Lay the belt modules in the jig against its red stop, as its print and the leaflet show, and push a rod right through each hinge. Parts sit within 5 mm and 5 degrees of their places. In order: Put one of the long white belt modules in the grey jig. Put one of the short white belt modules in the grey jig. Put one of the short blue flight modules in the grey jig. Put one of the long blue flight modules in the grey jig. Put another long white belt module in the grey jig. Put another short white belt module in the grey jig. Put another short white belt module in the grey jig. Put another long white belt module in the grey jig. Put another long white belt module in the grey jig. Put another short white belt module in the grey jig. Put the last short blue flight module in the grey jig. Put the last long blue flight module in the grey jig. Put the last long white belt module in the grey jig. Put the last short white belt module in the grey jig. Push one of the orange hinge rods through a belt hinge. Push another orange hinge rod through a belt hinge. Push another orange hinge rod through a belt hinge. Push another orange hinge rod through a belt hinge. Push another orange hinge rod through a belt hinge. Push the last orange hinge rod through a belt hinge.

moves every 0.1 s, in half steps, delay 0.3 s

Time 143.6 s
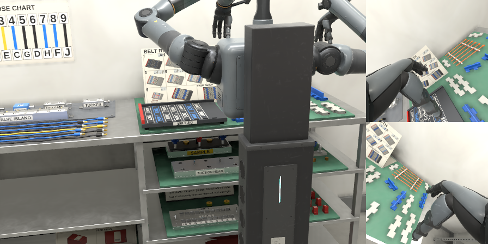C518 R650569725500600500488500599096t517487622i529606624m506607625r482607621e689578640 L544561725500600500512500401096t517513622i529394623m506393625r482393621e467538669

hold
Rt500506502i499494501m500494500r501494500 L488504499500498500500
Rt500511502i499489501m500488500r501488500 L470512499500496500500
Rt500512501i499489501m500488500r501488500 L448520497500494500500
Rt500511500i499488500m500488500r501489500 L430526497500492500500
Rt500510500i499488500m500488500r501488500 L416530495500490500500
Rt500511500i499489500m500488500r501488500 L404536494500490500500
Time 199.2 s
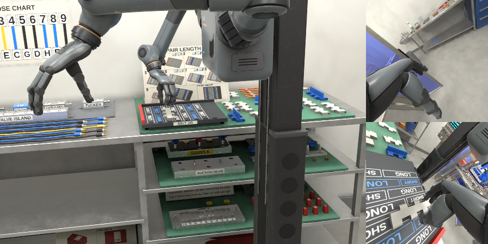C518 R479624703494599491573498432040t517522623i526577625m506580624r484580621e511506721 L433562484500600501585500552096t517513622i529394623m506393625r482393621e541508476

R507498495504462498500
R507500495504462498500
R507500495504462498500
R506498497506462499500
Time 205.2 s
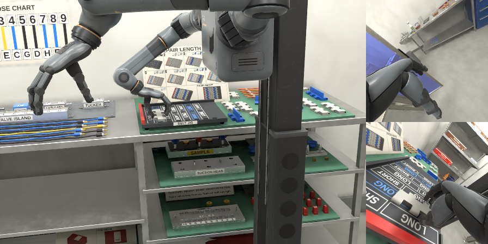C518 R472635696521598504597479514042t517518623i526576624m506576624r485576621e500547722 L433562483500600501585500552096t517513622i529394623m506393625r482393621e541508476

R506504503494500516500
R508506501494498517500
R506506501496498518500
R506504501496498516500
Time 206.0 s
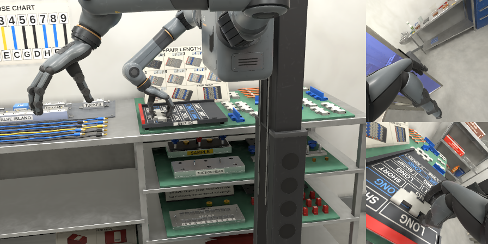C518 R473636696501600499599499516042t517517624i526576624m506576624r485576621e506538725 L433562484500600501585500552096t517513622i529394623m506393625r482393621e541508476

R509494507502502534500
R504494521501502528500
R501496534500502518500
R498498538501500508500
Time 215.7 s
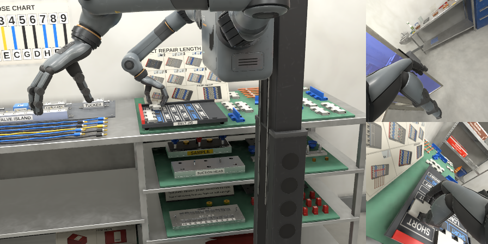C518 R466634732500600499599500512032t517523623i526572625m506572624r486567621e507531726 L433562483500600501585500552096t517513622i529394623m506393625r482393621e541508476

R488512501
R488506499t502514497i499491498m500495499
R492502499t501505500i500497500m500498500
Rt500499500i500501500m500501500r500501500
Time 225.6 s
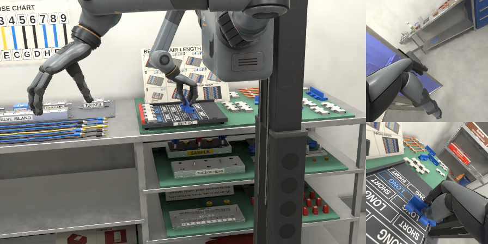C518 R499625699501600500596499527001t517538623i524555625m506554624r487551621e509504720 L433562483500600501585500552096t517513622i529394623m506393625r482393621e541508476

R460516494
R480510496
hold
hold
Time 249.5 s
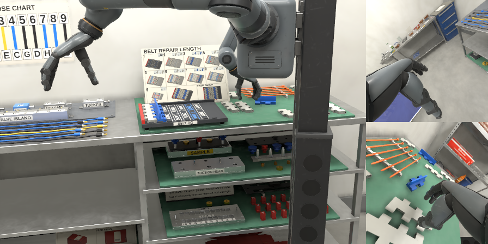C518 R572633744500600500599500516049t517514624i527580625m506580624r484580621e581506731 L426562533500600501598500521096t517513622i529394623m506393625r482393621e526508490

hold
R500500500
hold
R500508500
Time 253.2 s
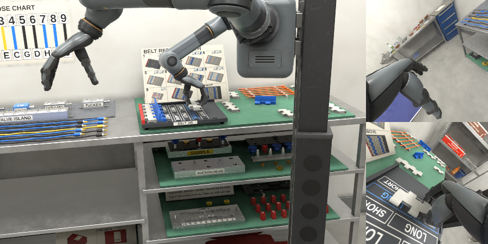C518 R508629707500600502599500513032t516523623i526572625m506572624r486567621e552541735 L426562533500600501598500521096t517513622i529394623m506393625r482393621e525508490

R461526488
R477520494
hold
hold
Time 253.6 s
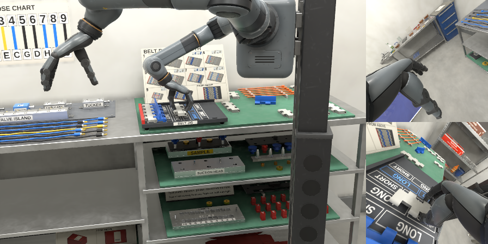C518 R493633700500600502599499513032t516523623i526572625m506572624r486567621e538550729 L426562533500600501598500521096t517513622i529394623m506393625r482393621e526508490

hold
hold
hold
hold
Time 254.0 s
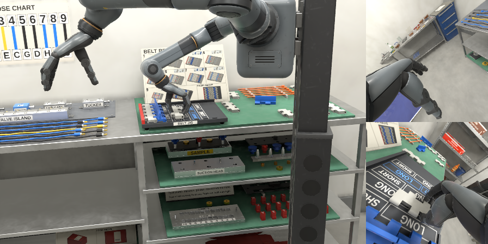C518 R491634699500600502599500513032t516523623i526572625m506572624r486567621e536552727 L426562533500600501598500521096t517513622i529394623m506393625r482393621e525508490

hold
R498506496
R495512491
R491510493
R488506497t502513497i499492498m500495498
R492502497t501505499i500497499m500498499
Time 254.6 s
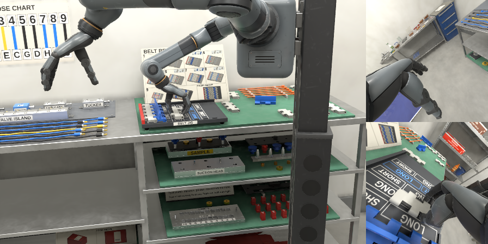C518 R491635699500600502599500514032t516523623i526572625m506572624r486567621e536553727 L426562533500600501598500521096t517513622i529394623m506393625r482393621e525508490

Rt500499500i500501500m500501500r500501500
Rt500499500i500501500m500502500r500502500
Rt500499500i500502500m500502500r500503500
Rt500498500i500502500m500503500r500503500
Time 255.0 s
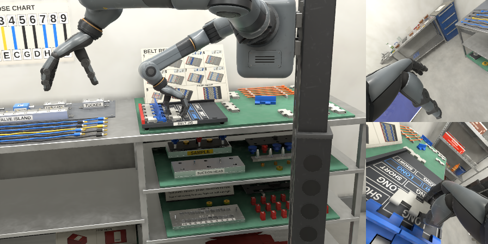C518 R489637698500600502599500513033t517522623i526572624m506572624r486567621e534554726 L426562533500600501598500521096t517513622i529394623m506393625r482393621e525508490

Rt500498500i500503500m500503500r500503500
Rt500498500i500501500
R500500502500500502500
R504496502498500516500
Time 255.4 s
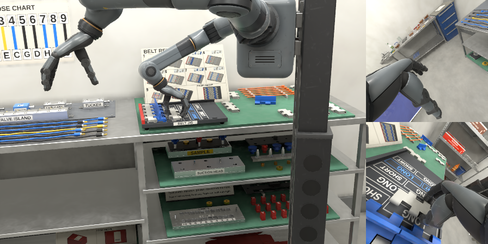C518 R489636698500600502599500513037t516521623i526574624m506574624r485570621e534554726 L426562533500600501598500521096t517513622i529394623m506393625r482393621e525508490

R510492505499500530500
R512490505500500536500
R509492507500500538500t500499500m500499500r500503500
R508492521498500538500r500504500
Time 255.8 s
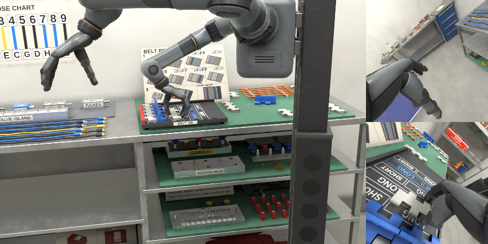C518 R489636698492600501599508513041t516519623i526576624m506577624r485572621e536553727 L426563533500600501598500521096t517513622i529394623m506393625r482393621e526508490

R506492535498500536500
R502494536499500526500
R501498530500500516500
R496498518499500508500 L500500498
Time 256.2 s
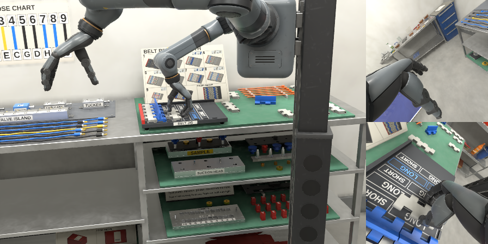C518 R490634701467594501594532513041t516518623i526576624m506576624r485574621e548545734 L426562533500600501598500521096t517513622i529394623m506393625r482393621e525508490

hold
hold
hold
R498502500
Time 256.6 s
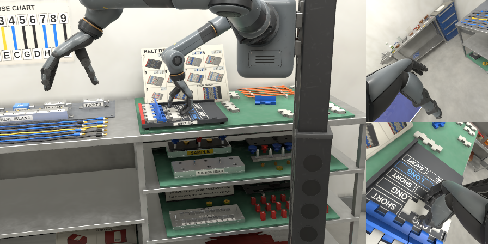C518 R489633707454589501588546513041t516518623i526576624m506576624r485576621e556540736 L426562533500600501598500521096t517513622i529394623m506393625r482393621e526508490

R494504499500498502500 L500500502
R492502499 L500500502
R490500501
R490500501
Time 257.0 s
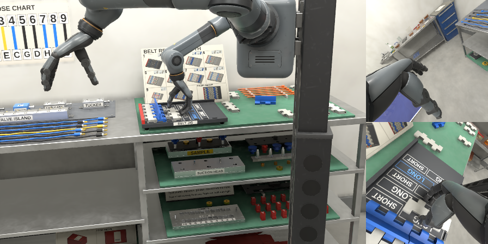C518 R489633707454589501588546513041t516518623i526576624m506576624r485576621e556540736 L426562533500600501598500521096t517513622i529394623m506393625r482393621e526508490

R492500499
R492500497
R492500499
R488500499
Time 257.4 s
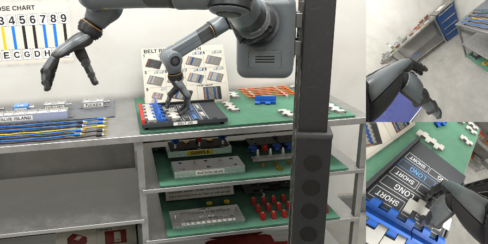C518 R487634707453588500588546514041t516518623i526575624m506576624r485576621e555541736 L426562533500600501598500521096t517513622i529394623m506393625r482393621e526508490

R482500496
R482500496
R486500499
R492500499
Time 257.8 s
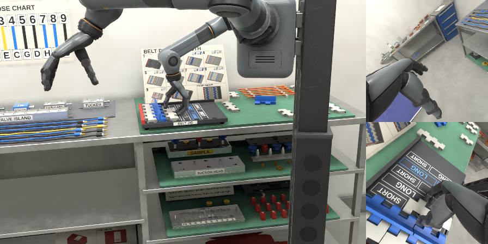C518 R485634706453588500588546514041t516518623i526575624m506576624r485576621e553542736 L426562533500600501598500521096t517513622i529394623m506393625r482393621e526508490

hold
hold
hold
R506482501
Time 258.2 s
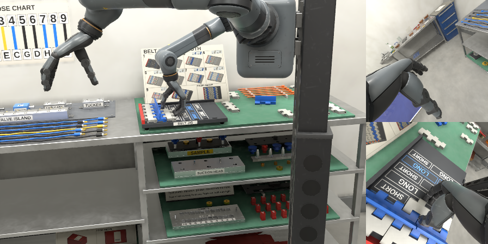C518 R482634706453588500588546514041t516518623i526575624m506576624r485576621e551543735 L426562533500600501598500521096t517513622i529394623m506393625r482393621e526508490

R514464501
R528448503500500498500
R544446504498500496500t501497500i500503500m500503500r500503500
R569466509499500494500t501496500i500504500m500504500r500504500
R594492510501498490500t500496500
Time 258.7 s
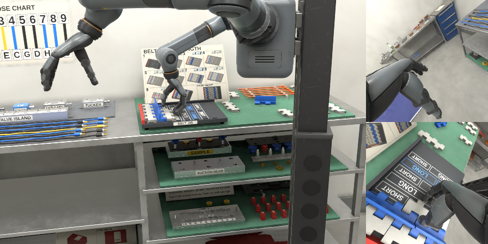C518 R483631706453588500588546514041t516518623i526575624m506576624r485576621e553541736 L426563533500600501598500521096t517513622i529394623m506393625r482393621e526508490

R603502511501498488500
R605504511499500488500
R605504511499500488500
R605502511499498488500
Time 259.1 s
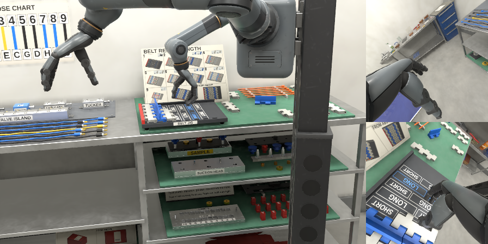C518 R498623708457590500590542514048t517515623i526579624m506579624r485579621e563530737 L426562533500600501598500521096t517513622i529394623m506393625r482393621e526508490

R605502511499498488500
R605504511501498486500
R605504511501500486500
R605504511499500488500
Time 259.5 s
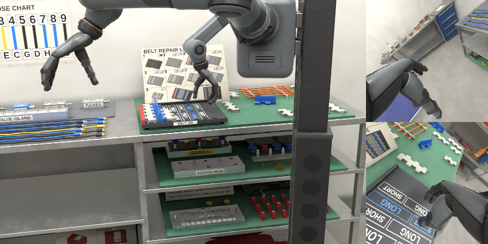C518 R521624710465594500593535515049t517514623i526579624m506580624r484580621e574517736 L426562533500600501598500521096t517513622i529394623m506393625r482393621e525508490

R607504511499500488500
R607504511499498488500e521458476
R607504511501498486500
R603502513501500488500
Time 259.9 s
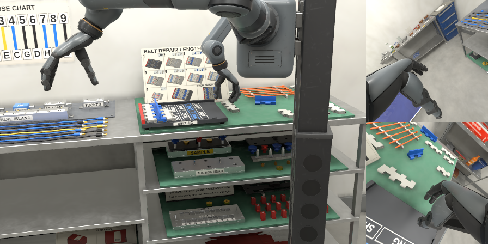C518 R545624712474596500595526515049t517514623i526579624m506580624r484580621e580504731 L426562533500600501598500521096t517513622i529394623m506393625r482393621e525508490

R605504511499500488500
R605504511499500486500
R605504511501500486500
R605502513501500488500
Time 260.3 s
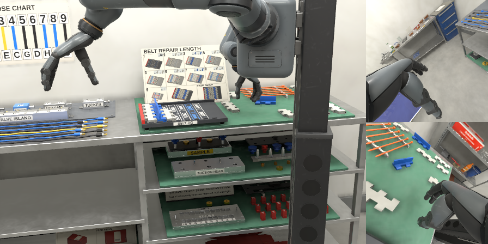C518 R569625715482598500597518516049t517514623i526579624m506580624r484580621e584496726 L426562533500600501598500521096t517513622i529394623m506393625r482393621e526508490

R605502511499500488500
R601504510499498488500
R590512509501498488500
R572520507501500490500
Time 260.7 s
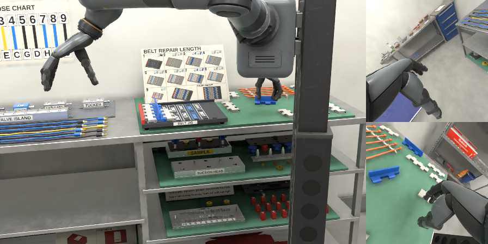C518 R592626717491600500598509516049t517514623i526579624m506580624r484580621e583492724 L426562533500600501598500521096t517513622i529394623m506393625r482393621e526508490

R544528504
R518532502
R504522500
hold
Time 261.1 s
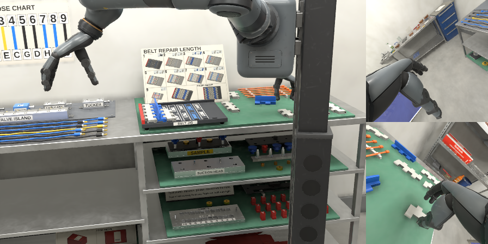C518 R612629719499600500599501517049t517514623i526579624m506580624r484580621e582496726 L426562533500600501598500521096t517513622i529394623m506393625r482393621e526508490

hold
hold
R496514496
R493528491500502498500
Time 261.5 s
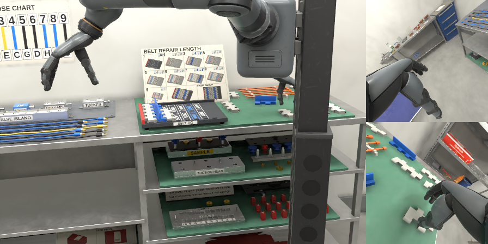C518 R614633719500600500599500517049t517514623i526579624m506580624r484580621e583501729 L426562533500600501598500521096t517513622i529394623m506393625r482393621e526508490

R493538493
R496542498t500504500i500497500m500498500r500497500
R498536498t500509500i499492500m500492500r501491500
R500524498t500512500i499488500m500489500r501488500
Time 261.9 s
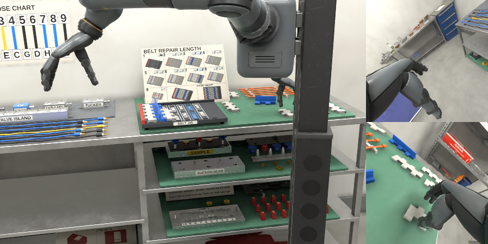C518 R614635718500600500599500516049t517514623i526579624m506580624r484580621e583505731 L426562533500600501598500521096t517513622i529394623m506393625r482393621e526508490

R500512498t500501500i500499500m500501500r500495500
Rt501506499i500498500m500501500r500498500
Rt501514497i500494498m500499499
Rt501518496i499490498m500495499
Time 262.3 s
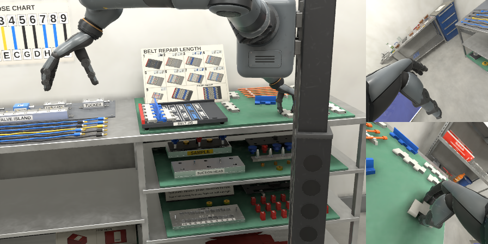C518 R613644718501600500599499516035t517521623i526572625m506573624r485572621e583513733 L426562533500600501598500521096t517513622i529394623m506393625r482393621e526508490

hold
Rt502517496i499488497m500495499r500496499
R502498500t502517496
R502482500r500496499
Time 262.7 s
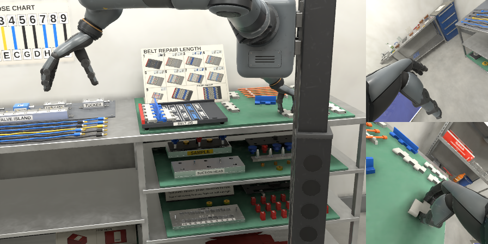C518 R613644718500600500599500516033t517523623i526573624m506573624r485570621e583513734 L426563533500600501598500521096t517513622i529394623m506393625r482393621e526508490

R500462500t502518496i499488498
R494442501
R484432502
R451444507
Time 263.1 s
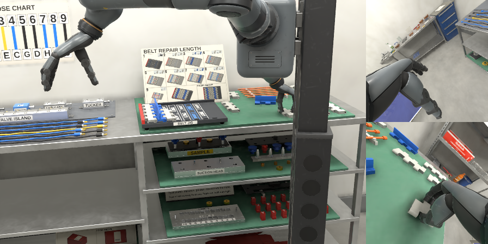C518 R613642718500600500599500516032t516523623i526572624m506572624r486568621e583512733 L426562533500600501598500521096t517513622i529394623m506393625r482393621e526508490

R418466512e504462476
R398486514 L500500500
R392498515500502502500
R392502517
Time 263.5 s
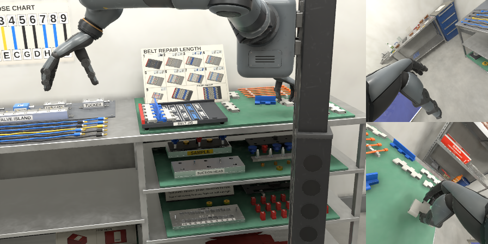C518 R608630718501600500599499516032t516524623i526572625m506572624r486568621e582497727 L426562533500600501598500521096t517513622i529394623m506393625r482393621e525508490

R394502515 L500500502
R394502515
R394502515
R394502515500502500500
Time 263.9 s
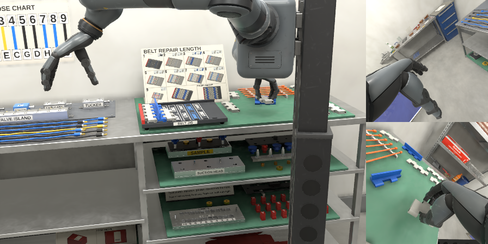C518 R588628721500600500599500515032t516524623i526572625m506572624r486568621e583498727 L426562533500600501598500521096t517513622i529394623m506393625r482393621e526508490

R392500515
R394500515
R394502515
R396502513
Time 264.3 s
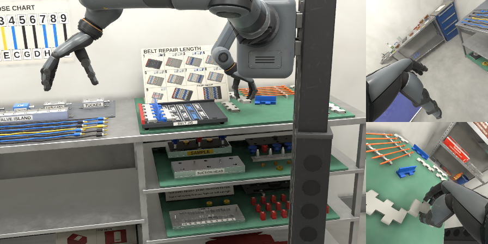C518 R565628725501600500599499515032t516524623i526572625m506572624r486568621e580508732 L426562533500600501598500521096t517513622i529394623m506393625r482393621e526508490

R394500513
R394500515502502502500e445560506
R394502515e439552504
R394500515e438552498
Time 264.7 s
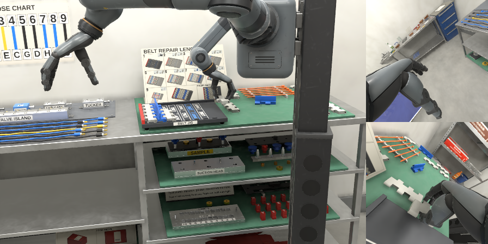C518 R539628728501600500599499514032t516524623i526572625m506572624r486568621e573522737 L426562533500600501598500521096t517513622i529394623m506393625r482393621e526508490

R396502515
R396502515
R400502514500500500500
R411512509
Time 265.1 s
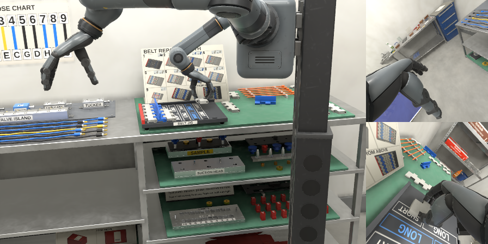C518 R518629731501600500599499513032t516524623i526572625m506572624r486568621e561534737 L426562533500600501598500521096t517513622i529394623m506393625r482393621e526508490

R427522503
R448526499502500502500
R466526499
R484516498
